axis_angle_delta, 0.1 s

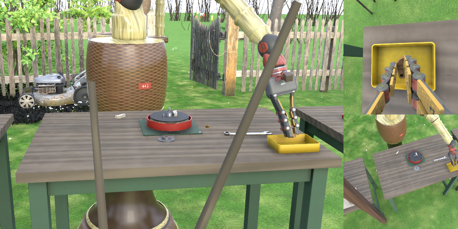R 905 186 59, 38 8 -92, -29 -94 -20, 14. Base. Camera 1823 -777 455, -84 48 -27, 49 87 2

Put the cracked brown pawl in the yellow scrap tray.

position: -0.1 0.3 -1.9; gripper: 0.7
base: 0.0 0.0 0.0
